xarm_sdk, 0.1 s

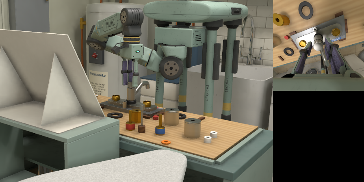R 577 29 126, 0 0 -100, -35 -94 0, 39. Camera 1732 893 412, -79 -57 -22, -59 81 2
arm.set_servo_cartesian([576.5, 29.4, 125.9, -179.9, 0.2, -20.3])
arm.set_gripper_position(278)

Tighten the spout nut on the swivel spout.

arm.set_servo_cartesian([576.8, 29.5, 125.8, -179.9, 0.2, 6.7])
